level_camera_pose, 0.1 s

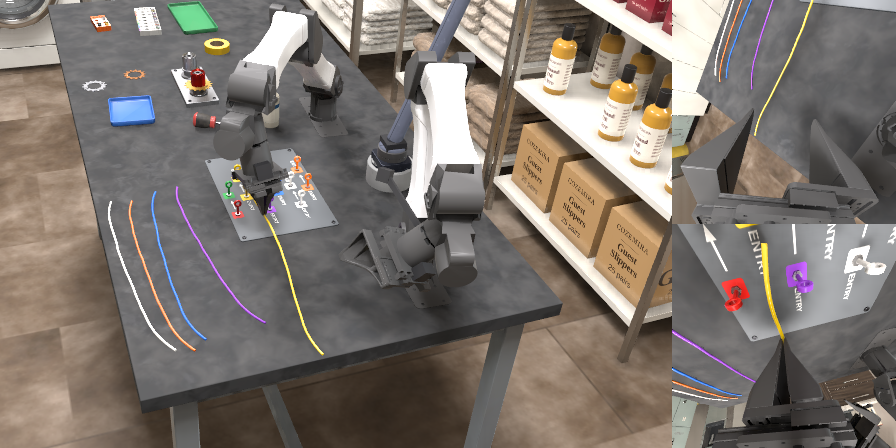R -85 890 1248, 24 94 -24, 91 -13 38, 2. L 91 827 1038, -65 75 12, 68 49 54, 75. Camera 940, 4 59 81, 100 -6 0
R479723562524594476591487538002 L523707509435575512568549554075

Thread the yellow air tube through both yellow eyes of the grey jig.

R479723562524594476591487538000
